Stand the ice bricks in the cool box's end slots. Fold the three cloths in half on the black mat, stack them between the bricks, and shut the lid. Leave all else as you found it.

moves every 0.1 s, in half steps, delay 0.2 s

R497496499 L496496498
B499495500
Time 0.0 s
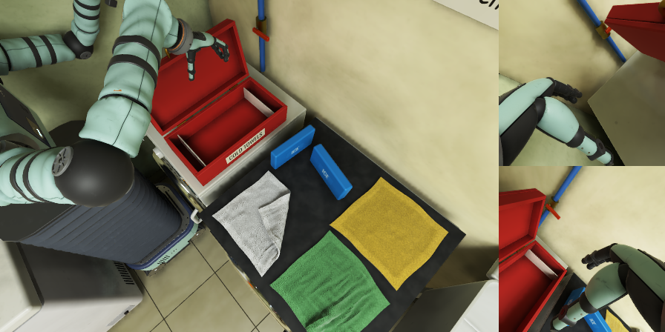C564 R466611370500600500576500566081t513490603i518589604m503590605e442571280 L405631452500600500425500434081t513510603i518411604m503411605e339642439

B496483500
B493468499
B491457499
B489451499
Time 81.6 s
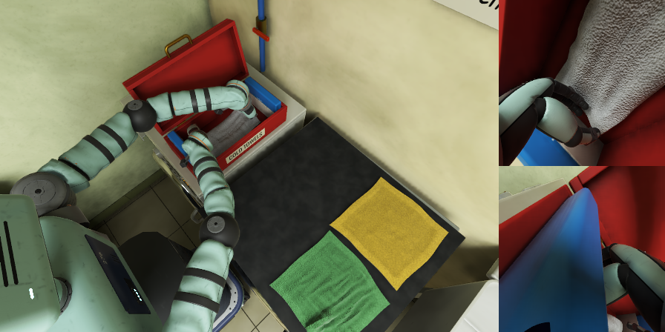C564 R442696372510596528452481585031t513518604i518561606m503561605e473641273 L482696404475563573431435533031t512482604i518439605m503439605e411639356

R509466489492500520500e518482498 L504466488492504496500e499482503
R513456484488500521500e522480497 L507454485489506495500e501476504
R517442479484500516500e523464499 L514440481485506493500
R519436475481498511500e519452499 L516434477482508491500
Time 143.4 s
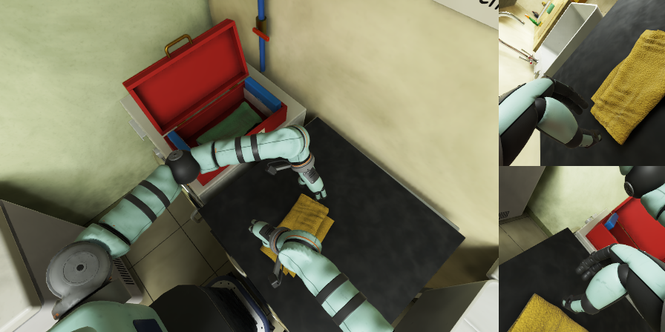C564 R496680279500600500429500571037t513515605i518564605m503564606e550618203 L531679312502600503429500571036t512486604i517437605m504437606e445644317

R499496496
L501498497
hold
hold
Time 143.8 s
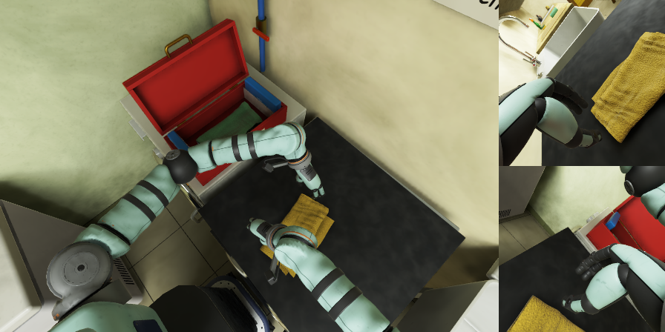C564 R495679279501600500429501571037t513515605i518564605m503564606e550617204 L531679312503600502429501571037t512486604i518436605m504437605e444644317

hold
L499496496
L501496494
hold
R501496497
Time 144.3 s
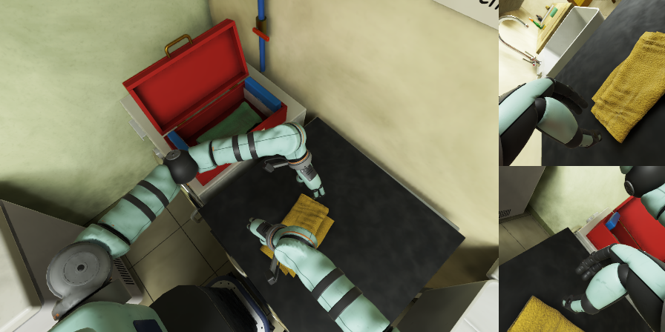C564 R495679279501600500429500571037t513515605i518564605m503564606e550617204 L531679312503600502429501571037t512486604i518436605m504437605e444644317

hold
hold
L504504492500498500500
L513512487498494501500
L523524477498490501500
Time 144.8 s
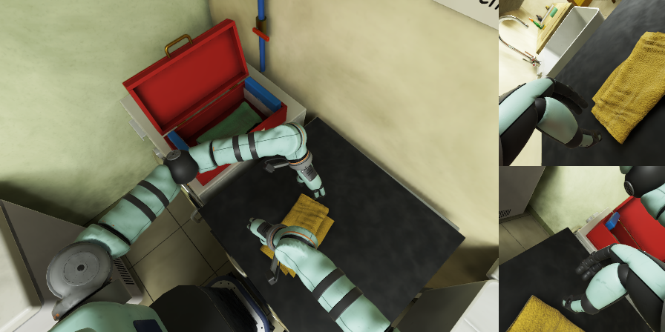C564 R496679279501600500429500571037t513515605i518564605m503564606e550617204 L532680311503600502429501570037t512486604i518436605m504437605e445644317

L535536469498488501500
L541546465499486503500
L543550461499484503500
L538546467500486500500
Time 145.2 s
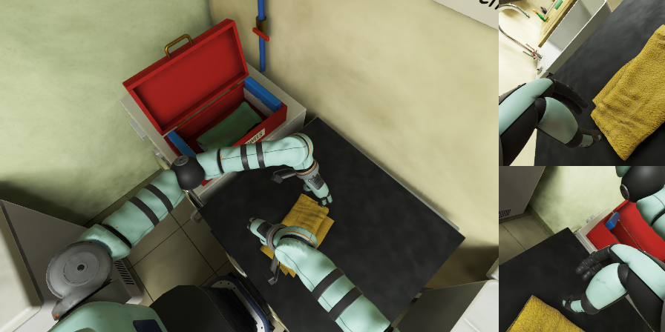C564 R496679279501600500429501571037t513515605i518564605m503564606e550617204 L539688306501600501423500564037t512486604i518436605m504437605e450648312

R498498497 L526540475500490500500
L513534484500494500500
L506528491
L501522497
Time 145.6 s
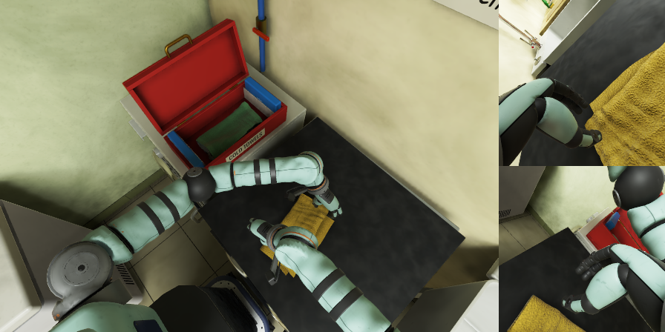C564 R496679279501600500429500571037t513515605i518564605m503564606e550617204 L545698300500600500418500557037t512486604i518436605m504437605e456652306

L499516498
L498510497
L498504497
hold
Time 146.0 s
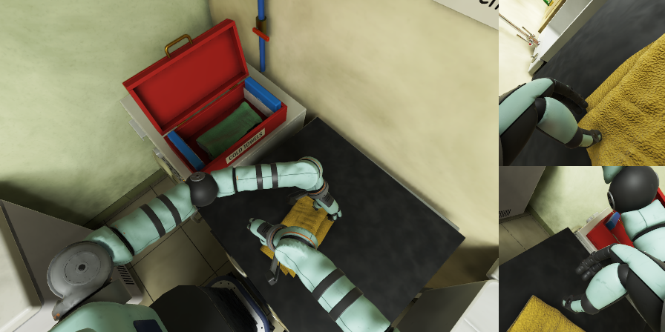C564 R496679279501600500429500571037t513515605i518564605m503564606e550617204 L546702300500600500418500557037t512486604i518436605m504437605e456654304

L497500499t501499500
hold
Lt501499500
hold
Lt501498500
L498500497
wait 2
Lt501496500i500503500m500502500
Lt501495500i500505500m500504500
Li500505500m500504500
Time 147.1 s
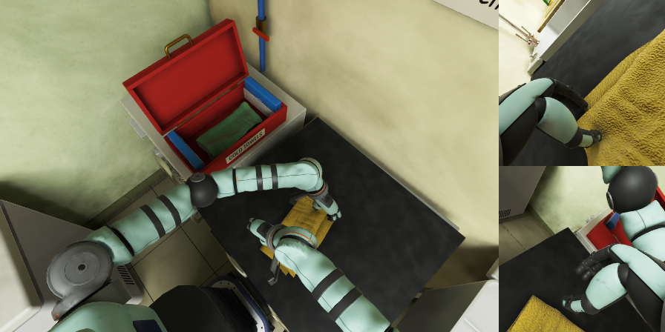C564 R495679279501600500429500571037t513515605i518564605m503564606e550618204 L546703300500600501418500557036t512485604i517436605m504437605e456654304

L499500498t501495500i500505500m500504500
Lt501494500i500505500m500504500
Lt500499500i500505500m500504500
Li500506500m500504501
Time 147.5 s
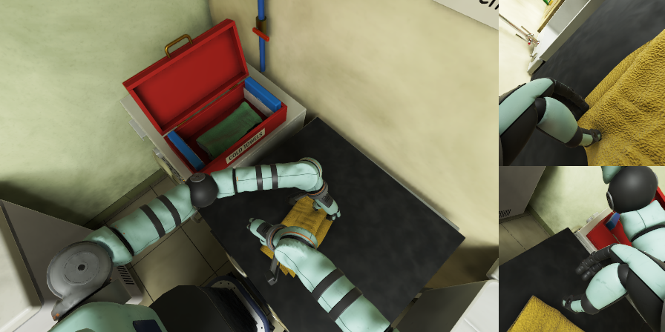C564 R495679279501600500429500571037t513515605i518564605m503564606e550618204 L546703300500600501418500557030t512485605i517442605m504442605e456654304

Li500506500m500504501
Li500506500m500505500
Li500506500m500506500
Li500507500m500506500
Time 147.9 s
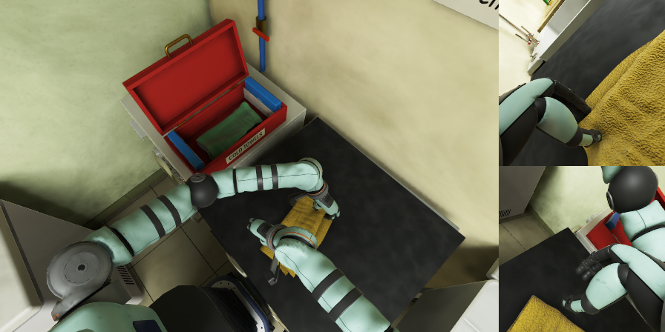C564 R495679279501600500429500571037t513515605i518564605m503564606e550618204 L546703300500600501418500557025t512486605i517449606m504447606e456654304

Li500507500m500506500
Li500508499m500506500
Li500508498m500506499
Lm500507499
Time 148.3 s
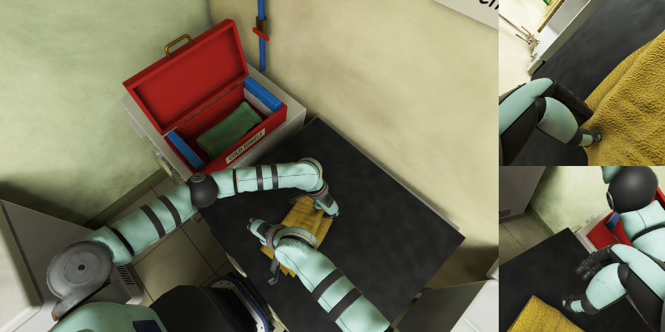C564 R495679279501600500429500571037t513515605i518564605m503564606e550618204 L546703300500600501418500557019t512486605i518456606m504454606e456654304

Lm500507499
Lt501493499m500501499
Lt501487498i499505498m500502498
Lt501481497i499508497m500503498
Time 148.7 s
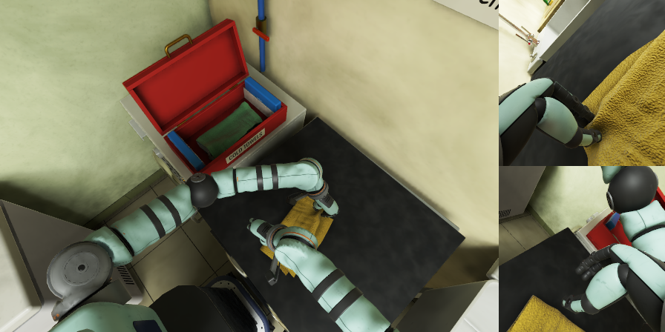C564 R495679279501600500429500571037t513515605i518564605m503564606e550618204 L546703300500600501418500557012t512485605i518461604m504460605e456654304

Lt501481496i499508496
L498500497499500498500t501483496i499506497m501505498
L498498497493500490500
L499494498486500480500
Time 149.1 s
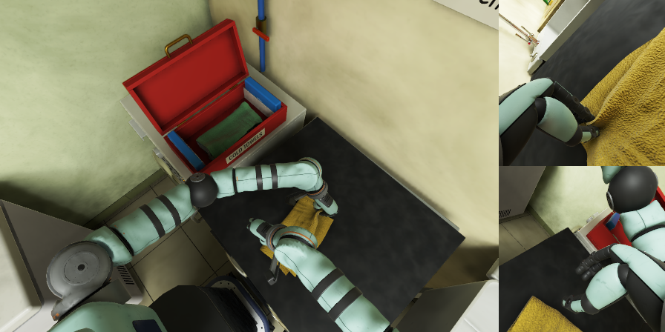C564 R495679279501600500429501571037t513515605i518564605m503564606e550618204 L545703300500600500418500557004t512479604i518465603m503459605e456654304

L497494499484500477500t502484496m500506497
L494494499484500477500i498504498
L496494498490500485500
L501492494t502484496m500507497
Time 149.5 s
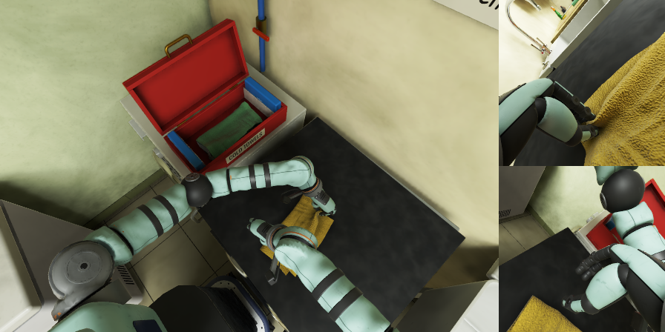C564 R495679279501600500429500571037t513515605i518564605m503564606e550618204 L545702301515598490419518556003t512478604i519465603m504460606e450660306

L502492489
L503490486
L505490482e507492500
L504490478
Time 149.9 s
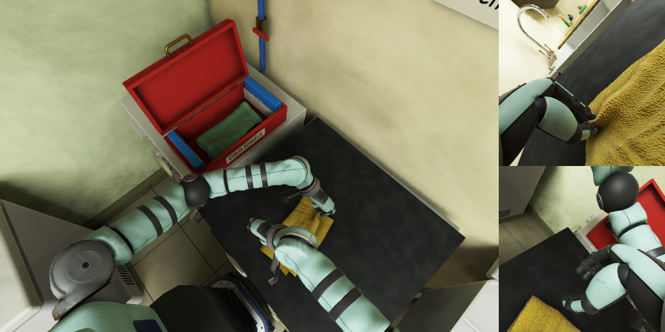C564 R496679279500600500429500571037t513515605i518564605m503564606e550617204 L546701299517598489420521556001t512477604i520465603m505462605e450660306

L506494477
L506500477
L505502479
L503502483
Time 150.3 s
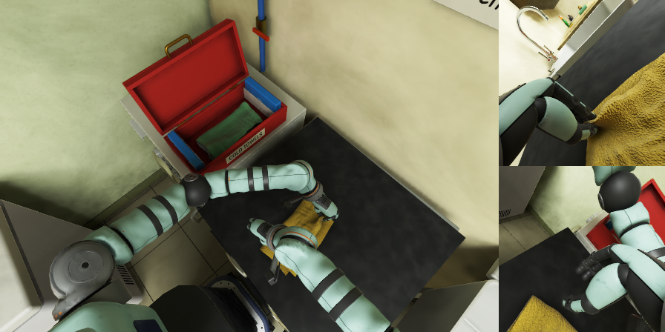C564 R495679279501600500429500571037t513515605i518564605m503564606e550617204 L548701294517598488420521556001t512477604i520465603m505462605e451660306

L502502489
L500500493
L498498494
hold
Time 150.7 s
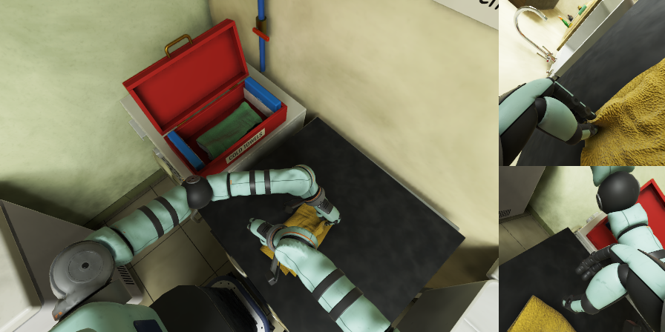C564 R496679279501600500429500571037t513515605i518564605m503564606e550617204 L549701292517598488420521556001t512477604i520465603m505462605e451660305

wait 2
Lt501487497i497503499m499502499
Lt501496499i498492502m499491501
Lt501505500i500479503m499481501
Lt501509500i500476502m500479500
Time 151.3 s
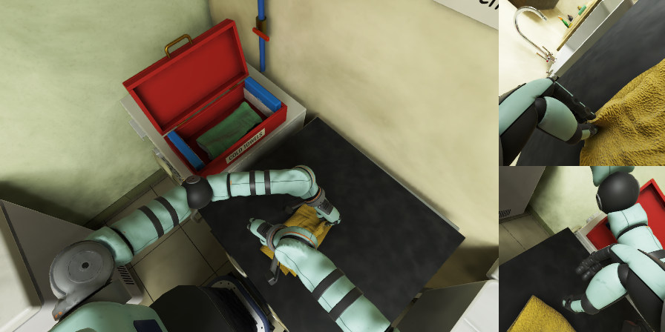C564 R495679279501600500429500571037t513515605i518564605m503564606e550617204 L548702292517598488420521556002t512476604i518463604m504460605e451660305

Lt501510500i499478499m500486499
Lt500509501i499487499m500490500
Lt500507501m500494500
Lt500506500
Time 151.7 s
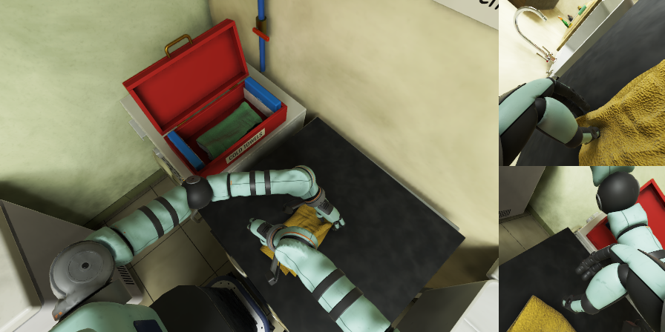C564 R496679279501600500429500571037t513515605i518564605m503564606e550617204 L549701292517598488420521556032t513483604i517438605m503440605e451660305

Lt500505500
hold
L499498498
L501496497
L502494496
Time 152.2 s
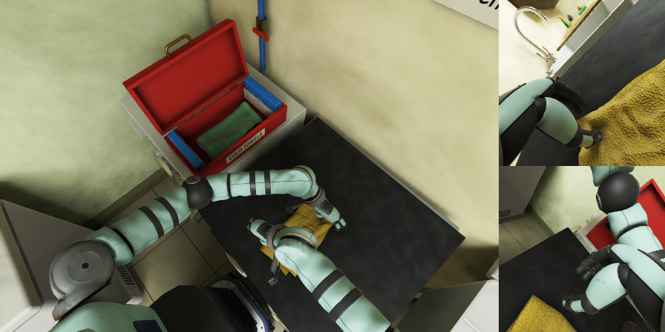C564 R496679279501600500429500571037t513515605i518564605m503564606e550618204 L549701292517598488420521556038t513486604i517436605m503436605e451660305

L505490494t500502500
L508484490t500501500
L508476490t500499500
L501466497501500502500t500497500
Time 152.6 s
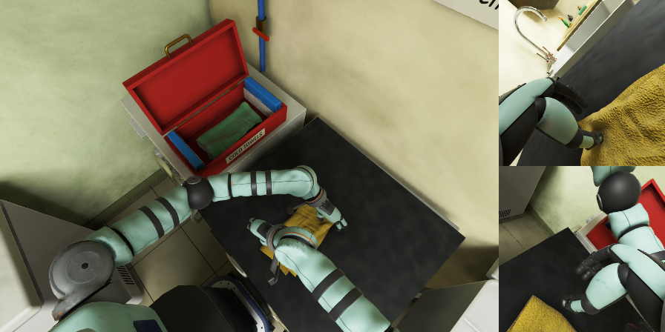C564 R496679279501600500429500571037t513515605i518564605m503564606e550618204 L550700291517598488420521556040t513489604i517436605m503436605e453659304

L491458508502500503500t500496500
L476456521503502505500
L463454535506506508500
L453454544508506512500
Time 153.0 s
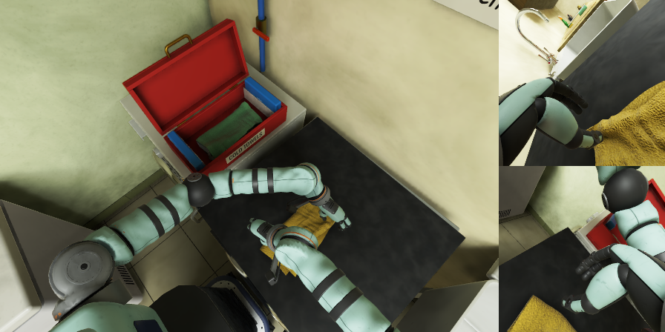C564 R496679279500600500429500571037t513515605i518564605m503564606e550617204 L549693292515598490420519556038t513486604i517436605m503436605e452655308

L444456553509506513500
L444460553509508513500
L450464547508508512500
L462472536507504510500
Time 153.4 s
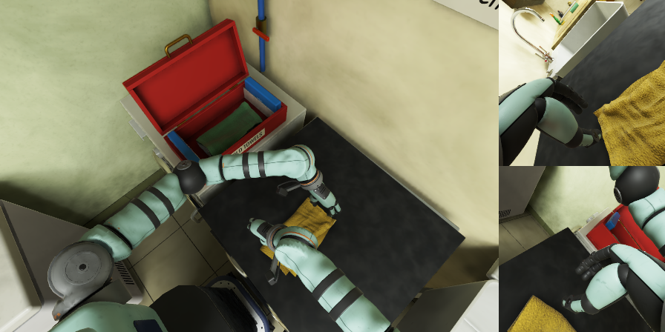C564 R496679279500600500429500571037t513515605i518564605m503564606e550618204 L539684303507600495421508561037t513485604i517436605m503436605e446648315

L474480525505502507500
L485488513502502503500
L492492503501502502500
hold
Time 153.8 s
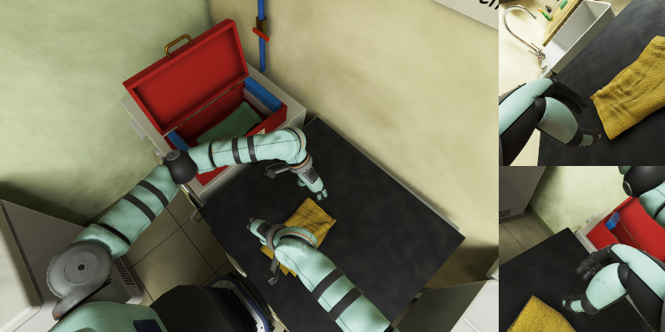C564 R495679279501600500429500571037t513515605i518564605m503564606e550618204 L531680311501600499423501564036t513485604i517436605m503436605e443644318

hold
hold
R501506497499500498500 L499508496499502498500
R502520496496500498500 L499520496498504497500
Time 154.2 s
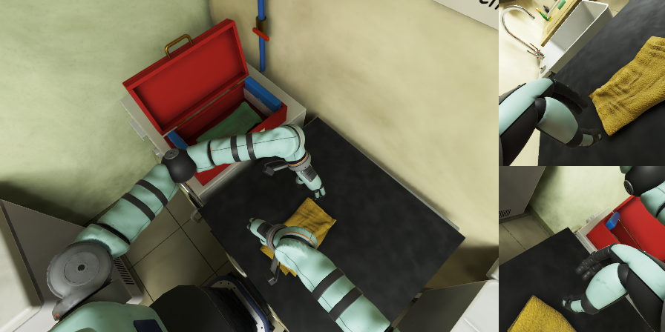C564 R495679279501600500429500571037t513515605i518564605m503564606e550617204 L531679311501600499423501564036t513485604i517436605m503436605e443644318

R503536493494502495500 L502536496495506493500
R504550492492502491500 L504550495492508491500
R506560491490502490500 L501560494490510490500
R506564491490504490500 L501564494490510490500
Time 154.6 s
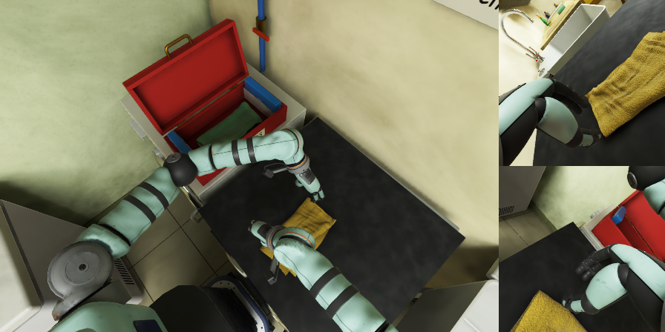C564 R497687278504600495430507571037t513515605i518564605m503564606e549620206 L531687310505600495426507567036t513485604i517436605m503436605e443650316

R503556493492502491500 L501556494492508491500
R501544494494500495500 L501544494495506493500
R501532494498500497500 L499530496
R499520496 L498520497
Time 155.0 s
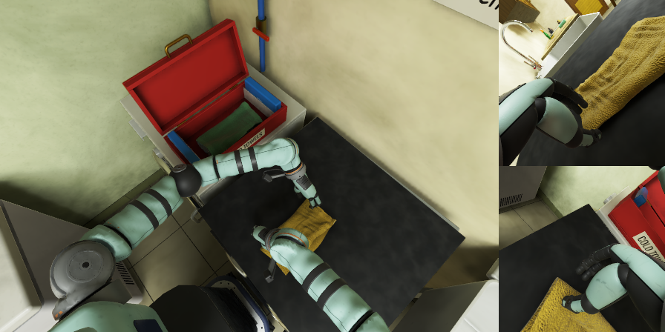C564 R498700277510599488432515571037t513515605i518564605m503564606e546626209 L532700310511599488432516571036t513485604i517436605m503436605e444658311

R499510496 L498510497500500500500
R499506498 L499504498
Rt500501500 L499504498
R501504497
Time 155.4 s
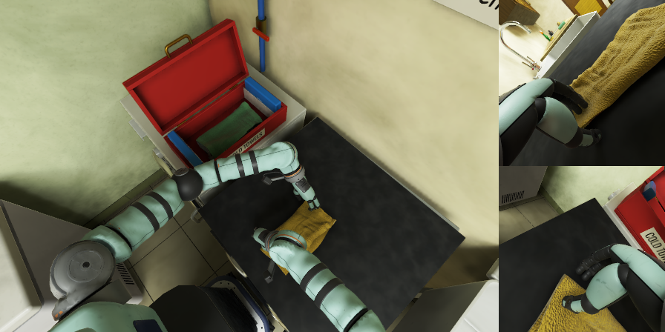C564 R498703277511599489432516572036t512514605i518563605m503563605e546628209 L532703309511599488432516571036t513485604i517436605m503436605e445659310

Ri500501501
hold
Rt501504500i500499501m500498500 Lt499498500i500503500m500503500
Rt500506500i500496500m500495500 Lt500496500i500505500m500505500
Ri500495500
Rt500505500i500495500m500495500 Li500505500m500505500
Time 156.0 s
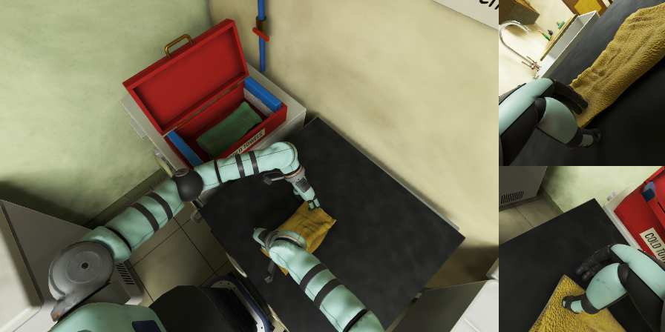C564 R498703277510599489432515572034t512515605i518562605m503562605e546628209 L532703310511599489432516571035t513485604i517437605m503437605e445659310

Rt500506500i500495500m500495500 Lt500496500i500505500m500505500
Ri500494500m500495500 Li500505500m500506500
Rt500506500m500495500 Lt500496500i500506500m500506500
Rt500507499i500493499m500495500 Lt500495500i500506500m500506499
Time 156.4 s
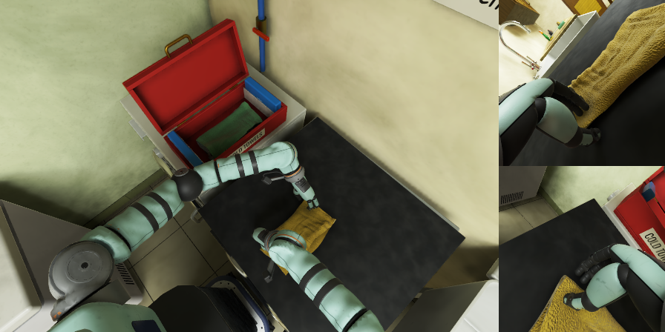C564 R497703277510599489432515572026t512520605i518561606m503556605e546628209 L532703310511599489432516571030t513484604i517442606m503441606e445659310

Ri500492499m500495500 Li500507500m500507499
Rt500507499i500492499m500495500 Lt500494500i500507499m500507499
R502504496499500498500t501502500i500494500m500495500 Lt500493500i500508499m500506499
Ri500494500m500495500 Li500508499m500506499
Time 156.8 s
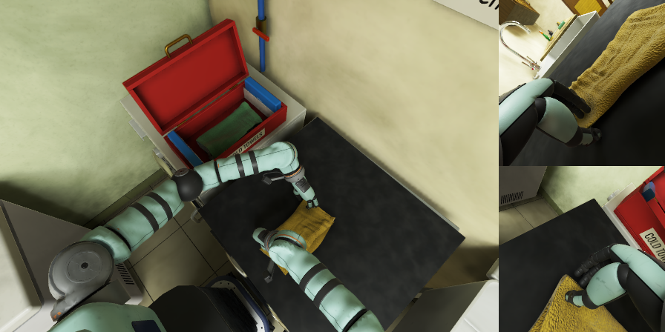C564 R498703277510599489432515572018t512523605i518557606m503550605e546628209 L532703309511599489432516571024t513484605i517447606m503446606e445659310

Ri500494500m500494500 Lt500493499i500507499m500506499
Ri500493499m500494499 Lt500492499i500508499m500506499
Ri500492499m500493499 Li500503499m500501500
Ri500493499m500494499 Lt500495500m500500499
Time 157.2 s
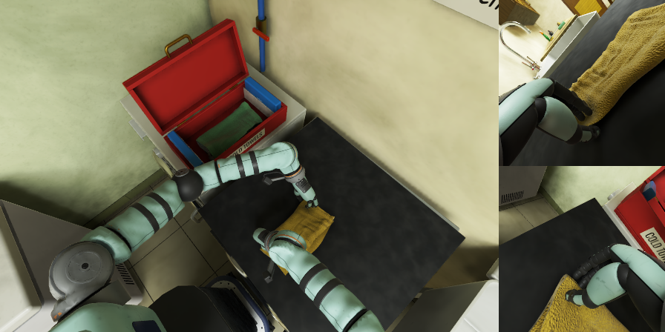C564 R498703277511599489432516572013t512523605i518552606m503545606e546628210 L532703309511599488432516571014t513478605i518452606m503450606e445659310

Ri500495500 Lt500496500
Ri500495500m501498499 Lt499496500
Ri500494499 Lt500495500
Ri500493498 Lt500495500
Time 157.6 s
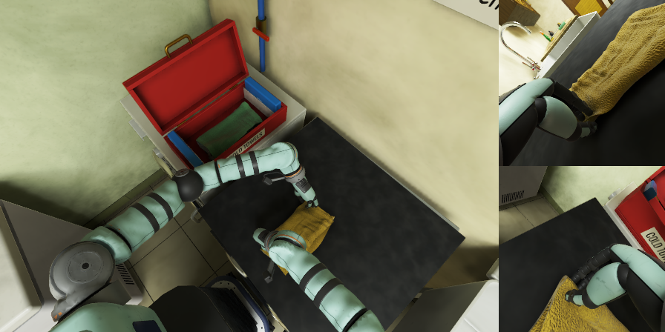C564 R498703277511599488432516572009t512522605i518545606m503542607e546628210 L532703309512599488432517571010t513472604i518451606m503449605e445659310

Rt501508498i499496498m500496498 Lt500495500m500501500
Rt501513497i499493497m500494497 Lt500495500
Rt502518495i498490496m500493497 Lt500494500m500501500
Rt502518495
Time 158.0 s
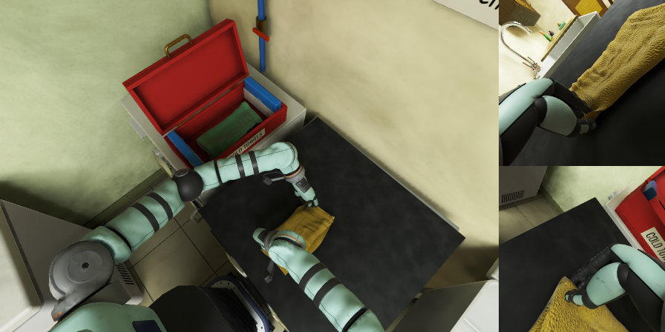C564 R498703277511599488432516572008t512523605i518544606m503542606e546628210 L532703309512599488432517571007t513469605i518451606m503448605e445659310

Ri499490496m501493497 Lt500493497i500508498m500503499
Rt502517495 Lt501487495i499512496m500506498
Ri500490496 L499504498501500502500t501483493i499515495m501508497
R503500498506500505500e508506487 L499500498507500507500
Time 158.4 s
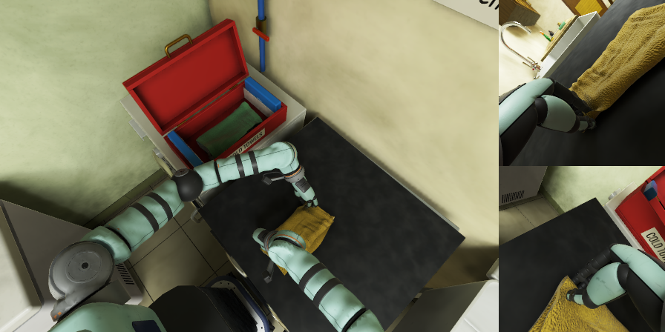C564 R498703277511599488432516572004t512524605i517543605m503540606e546628210 L532703309512599488432517571005t513468605i518452606m503448606e445659310

R505498497513500513500e518514473 L501498497513500513500
R505496497515500514500t502518495i499490496 L501498497516500516500m500503499
R505496497515500514500 L501496497515500514500
R502492499 L499492498510500508500
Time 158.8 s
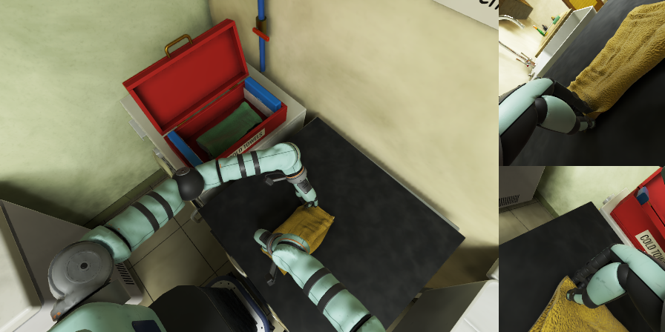C564 R498703276504600495431506573004t512525605i518542605m503540606e548630206 L532703309504600495431506572002t513467605i519453606m504453604e447657310

R500486500504500502500m501493496 L496484501505500504500
R496472505501502502500 L495472506
R494458509 L496456508503500501500e501472512
R492440517499502503500 L495438513507500500500
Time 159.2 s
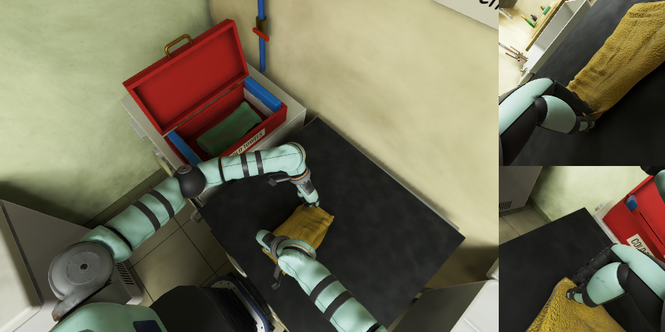C564 R498700277500600499432501573002t512526605i518541605m505540606e550630203 L532700310500600500431500572001t513467605i519454606m504453604e447654311

R490426524499506503500 L493426522509500499500
R489418534498508501500 L492416530512500499500
R488414542497508502500 L489412537514500500500
R485414552498510504500 L487416545518500498500
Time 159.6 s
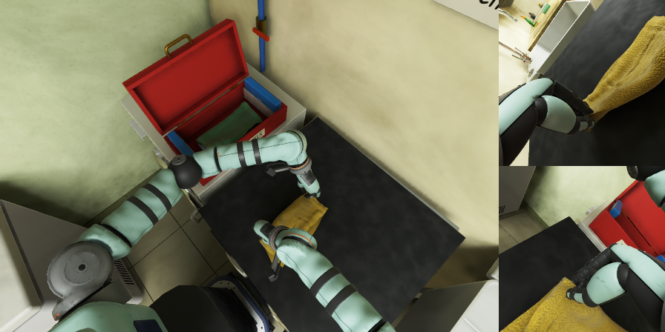C564 R497685283499600499435500576002t512526605i518541605m505540606e548621206 L531685315501600507431496572001t513467605i519454606m504453604e446645316

R482420558499512506500 L487422552521498498500
R482428566496512505500 L487426560523498499500
R479434572496514505500 L485432563526500499500
R478438578497516507500 L484438569526500499500
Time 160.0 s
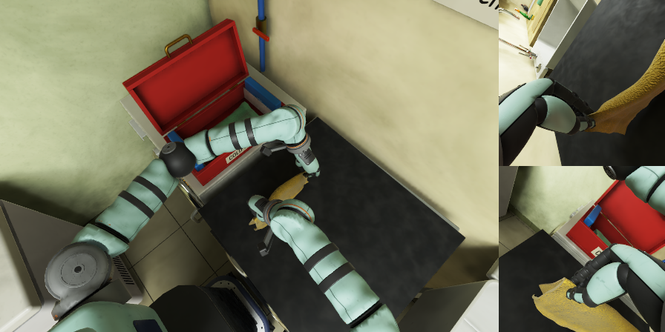C564 R493668296495600496441501581002t512526605i518541605m505540606e541614215 L529668328502598522430486570001t513467605i519454606m504453604e444634319

R478442578497516507500 L484442569528498498500
R481448571498514504500 L484448562526498499500
R485454559499512503500 L488456550522498500500
R491468540501510502500 L492466534516500499500
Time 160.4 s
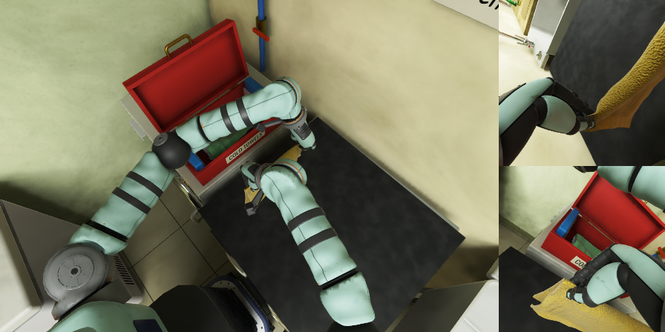C564 R488655313490599493450501587002t512526605i518541605m505540606e526611227 L525656344503592540429474566001t513467605i519454606m504453604e443626320

R494480523501506502500 L495478521512500499500
R497488509 L497488507
L499494498
hold
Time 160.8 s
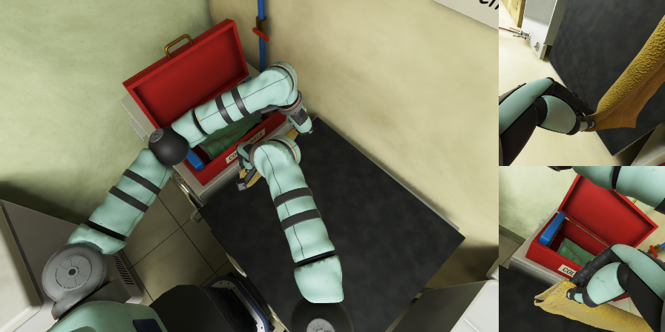C564 R486651320488599493454501589002t512526605i518541605m505540606e517611232 L524651350503588547429469563001t513467605i519454606m504453604e443623320

hold
hold
hold
hold
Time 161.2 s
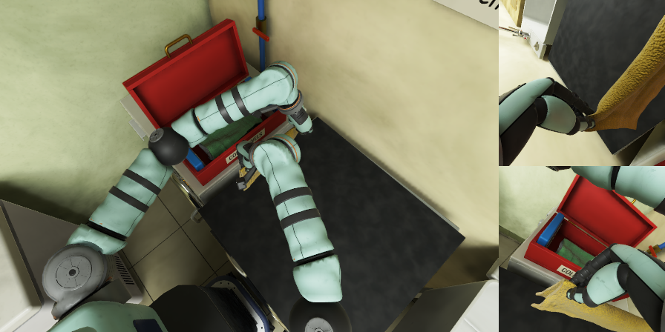C564 R487651320488599493454500589002t512526605i518541605m505540606e517611232 L524651350503588548429468563001t513467605i519454606m504453604e443623320

R501496494
hold
hold
R498498494
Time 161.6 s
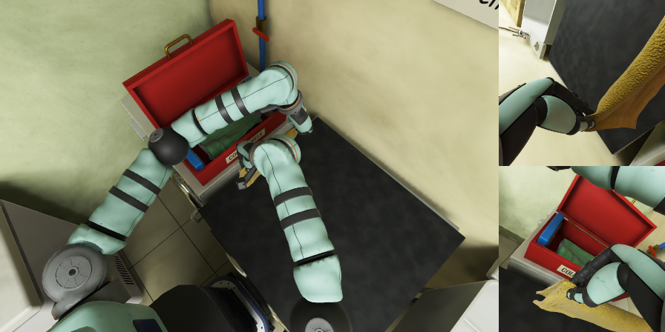C564 R487651320488599493454500589002t512526605i518541605m505540606e518611231 L524651350503588548429468563001t513467605i519454606m504453604e443623320

hold
hold
hold
hold
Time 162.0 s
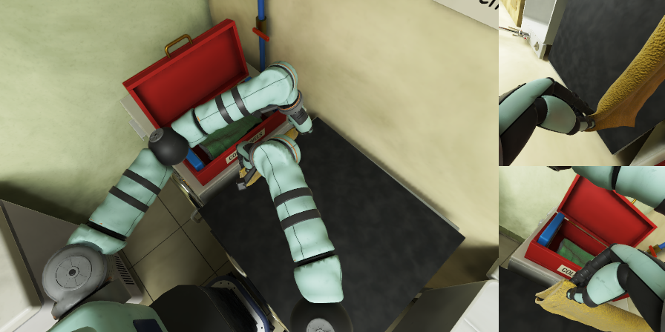C564 R487651320488599493454500589002t512526605i518541605m505540606e518611231 L524651350503588548429468563001t513467605i519454606m504453604e443623320

hold
hold
hold
hold
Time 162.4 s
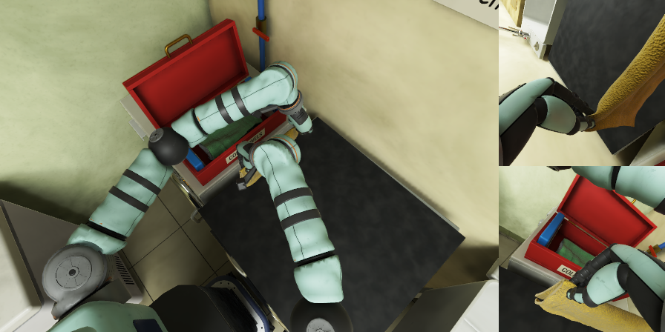C564 R487651320488599493454500589002t512526605i518541605m505540606e518611231 L524651350503588548429468563001t513467605i519454606m504453604e443623320

hold
hold
hold
hold
